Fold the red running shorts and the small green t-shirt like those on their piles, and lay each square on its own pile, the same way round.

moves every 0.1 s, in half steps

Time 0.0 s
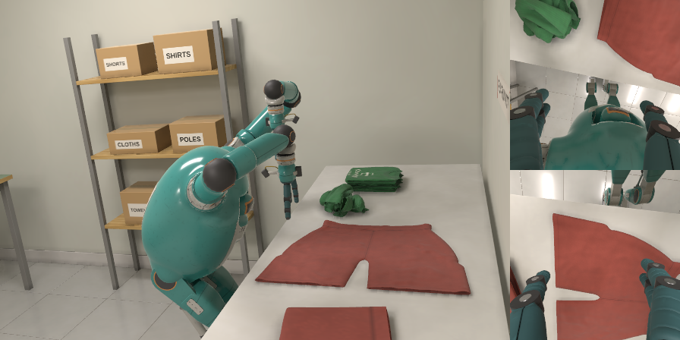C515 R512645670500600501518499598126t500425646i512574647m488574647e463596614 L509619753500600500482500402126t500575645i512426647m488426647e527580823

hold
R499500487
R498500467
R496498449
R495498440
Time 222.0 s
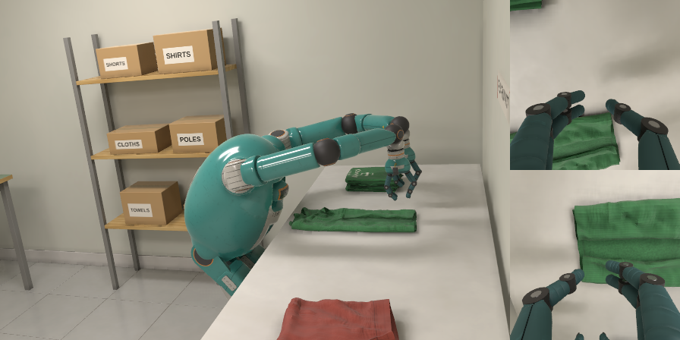C515 R617669733509600499405509529030t500476645i512523647m488523647e547610698 L633669771508600499585492447030t500524645i512478647m488477646e592619836

R501502486 L498504482
R503506471 L496508462
R505510459 L494510448
R505514455 L496512445
R505516455 L496516445
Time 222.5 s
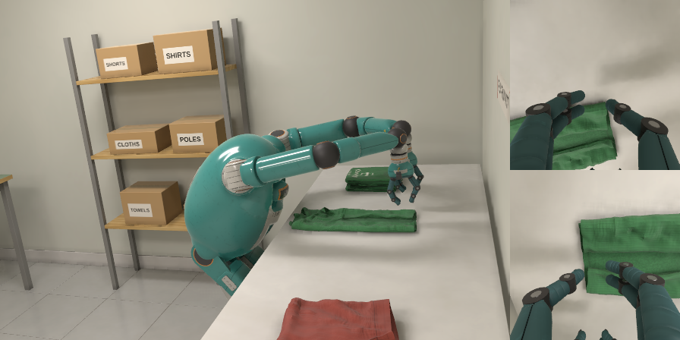C515 R618671724509600499405509529030t500476645i512523647m488523647e546612694 L632671760508600499585492447030t500524645i512478647m488477646e592620827

R505520455 L495520447
R505522459500502504500 L495522453500494504500
R504524463502502507500 L498524461503488510500
R503528469504502512500 L498526467503484514500
R505530472505504515500 L499526470503482514500
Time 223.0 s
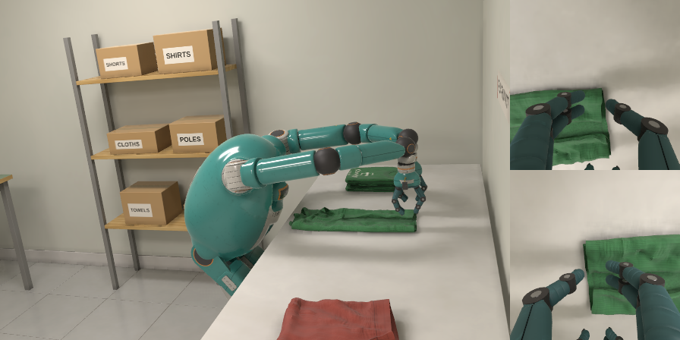C515 R619678714502600501405501530030t500476645i512523647m488523647e546617692 L630677748500600501589500455030t500524645i512478647m488477646e591623812

R504530478504506517500 L501526477504484512500
R503530482503504514500 L500524483504486512500
R502526488502504511500 L500522489503488510500
R502522490501502509500 L500518496503490508500
R501512496500502506500 L501512498
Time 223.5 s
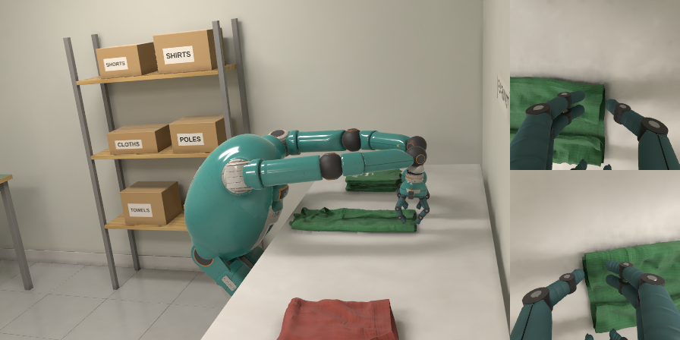C515 R620684710491599504406490533030t500476645i512523647m488523647e550624702 L630683745490599504593511466030t500524645i512478647m488477646e587627799

R500504500
R499500502500500500500
hold
hold
R501506498 L500504500
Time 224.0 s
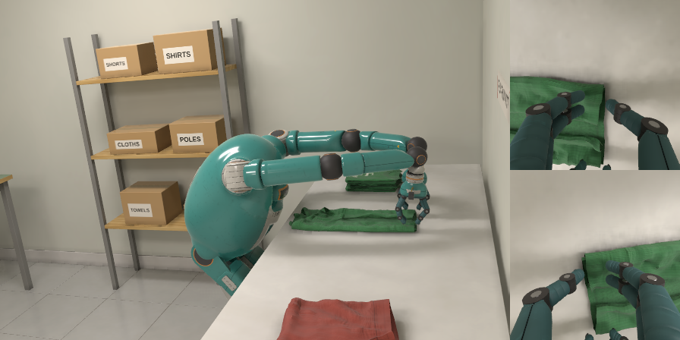C515 R620685710490599504406490534030t500476645i512523647m488523647e551625703 L630683745490599504593510466030t500524645i512478647m488477646e586628798

R501512498 L500510500
R503516499 L501516498
R504518500 L499518497
R502518501 L499518497
R502518501 L499518497
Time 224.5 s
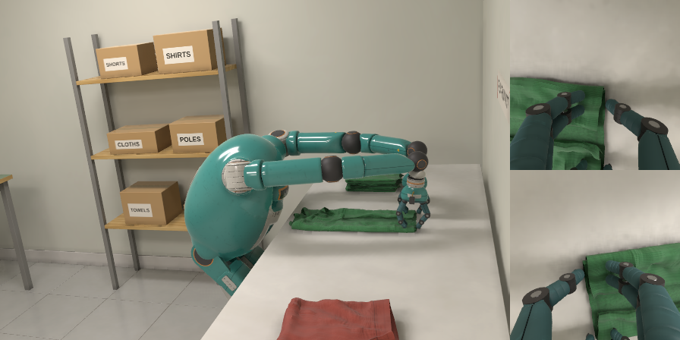C515 R620689710490599504406489534030t500476645i512523647m488523647e551628705 L630688744490599504593510466030t500524645i512478647m488477646e586630798

R503516499 L500516496
R503514499 L501514498
hold
hold
Rm500500499
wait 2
R500504500 L500502500
L500504500
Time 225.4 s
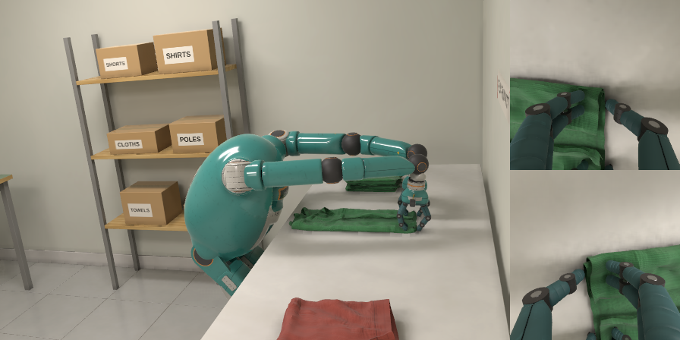C515 R621691710491599504406490534030t500476645i512523647m488523646e551629706 L630690744490599504593510466030t500524645i512477647m488478646e586631797

Rt500505499i500495499m500496500 Lt500497499i500503499m500503499
Rt500511497i500491497m500492498 Lt500492498i500507498m500506499
Rt500515495i500487496m500489497 Lt500487496i500511497m500510497
Rt500514495i500488497m500489497 L500502500t500485495i500513496m500512497
R497502501t500508498i500493499 Lt500487495i500512496m500511496
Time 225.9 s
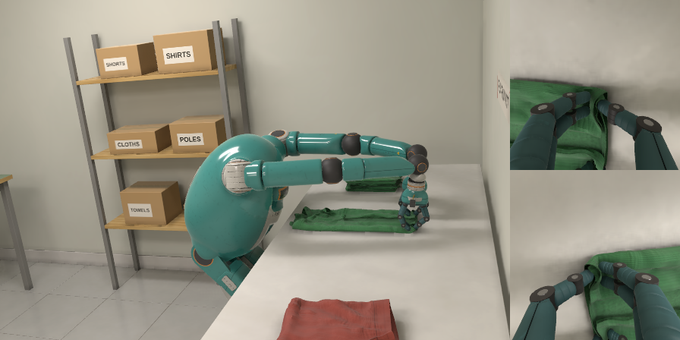C515 R620692710490599504406490534005t500491641i512512644m488513644e552630706 L630691744490599504593510466006t500510641i512488644m488488644e586631798

Rt500501501i500498500m500497500 L498500499t500495499i500506499m500506499
Rt500497502i500500501m500500501 L498500499t500501502i500501501m500501501
Rt500496503i500501502m500501502 Lt500504503i500499502m500498502
Rt500496502i500502502m500502502 Lt500504503
Lt500503502i500498502m500497502
Rt500496501i500504501m500504501 Lt500504502i500496502m500495502
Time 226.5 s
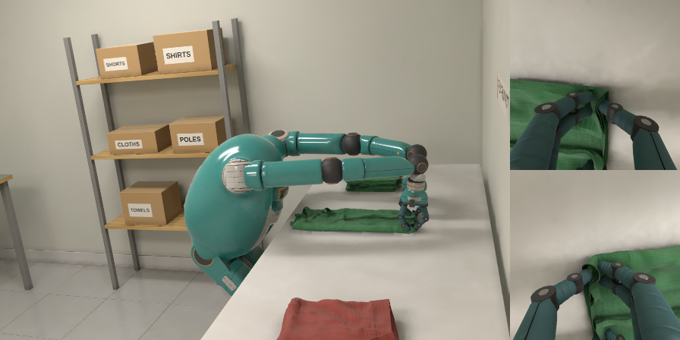C515 R620691710490599504406490534008t500487644i512512645m488513645e551629705 L630690744490599504594510466006t500512644i512489645m488489645e586631798

Rt500494501i500506501m500505501 Lt500506502i500494502m500493502
Rt500494501i500507501m500505501 Lt500507501i500493501m500493501
Rt500494501m500505501 Lt500506501i500493501m500494501
Rt500495501i500505501m500504501 Lt500506501i500494501m500495501
Rt500500501i500500501m500500501 L500504500t500503501i500497501m500497501
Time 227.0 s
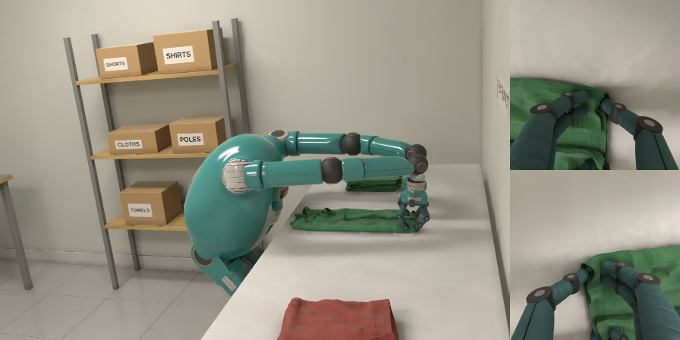C515 R620691710490599504406490534018t500482644i512517646m488517646e551629705 L629690744490599504593510466019t500518645i512482646m488482646e586631798

R498502499t500506499i500495499m500495499 L499504502t500499500i500501500m500501500
Rt500512496i500490497m500490497 Lt500493498i500506498m500506498
R500504500t500514494i500489496m500489496 Lt500488496i500510497m500510497
Rt500508497i500493498m500493498 Lt500489496i500510497m500509497
Rt500502500i500497500m500497500 L500502500t500489495i500510497m500509497
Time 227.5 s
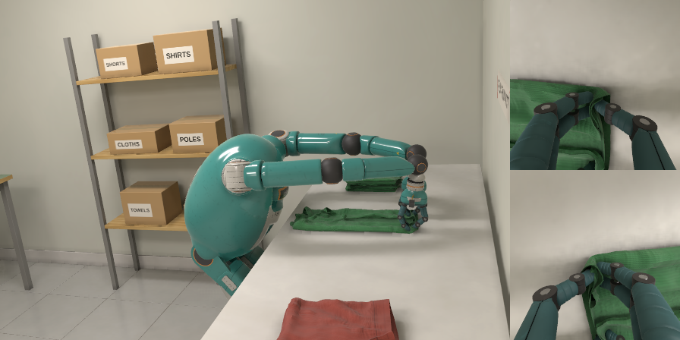C515 R620692710490599504406490534001t500492642i512509644m488510644e551629704 L629691744490599504593510466000t500508641i512490644m488490644e586631799

Rt500499502i500500501m500499501 Lt500494498m500506499
R500502500t500507498i500494498m500494498 L498502499t500489495i500511496m500510497
Rt500516492i500486494m500486494 Lt500484492i500514494m500513495
R497502501t500520489i500483493m500483492 Lt500483491i500515494m500514494
Lt500483491m500514494
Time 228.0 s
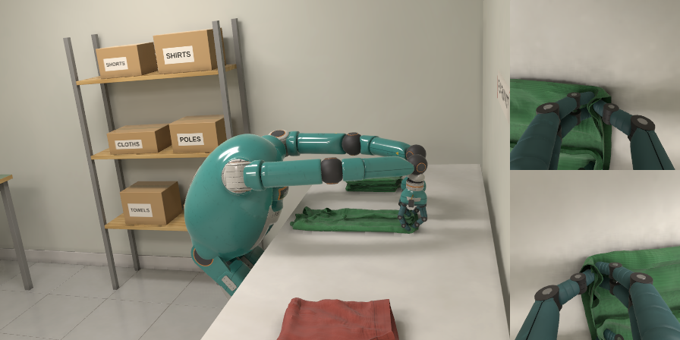C515 R619692710490599504406490534000t500493642i512507644m488508644e551629703 L629691744490599504594510466000t500506641i512492644m488492644e587631799

Li500516494
R503502499t500519489m500483493 Li500516493m500515493
Lt500482490
Ri500484493m500483492
Li500516492
Rm500483492
Rt500520489
Ri500484492
hold
R500498500 L499496502
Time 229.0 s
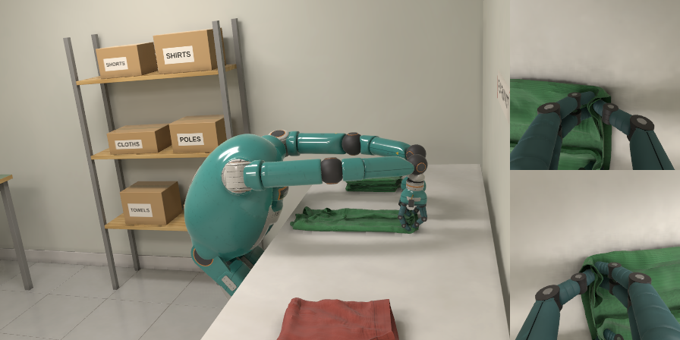C515 R619691710490599504406490534000t500493643i512507645m488508645e551629703 L629690744490599504594510466000t500506642i512492645m488492644e587631799

R495488502499500497500 L495486502498500499500
R490476503 L490476503
R486468503499500497500m500483492 L488470504499500497500
R485464505500500496500 L485468505500500496500
R483462506500500496500 L483466506498500495500
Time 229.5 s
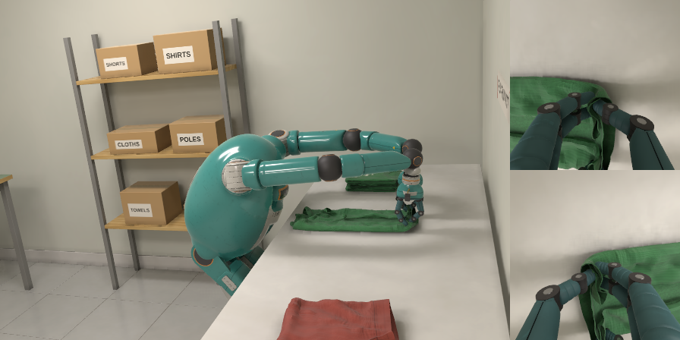C515 R617685711493600503406492534000t500493643i512507645m488507645e548623694 L626684745493600503594508466000t500505642i512492645m488492644e589628805

R478462507498500495500 L480462507498500495500
R476460508498500495500 L477458508498500495500
R474458507498500495500 L476458508498500495500
R470458510498500493500 L471458508498500495500
R466458510497500490500 L468458511497500492500
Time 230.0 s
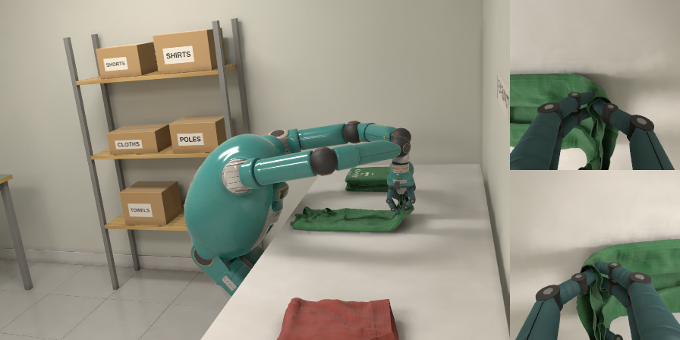C515 R610674714499600501406498534000t500493643i512507645m488507645e542614684 L620674747498600501594502466000t500505642i512492645m488492644e591622815

R463458511497500492500 L465458512497500492500
R461456511497500492500 L463458511497500492500
R461458511497500492500 L463460511497500492500
R461462511498500493500 L463460511497500492500
R463464513498500493500e473466481 L463462511498500493500
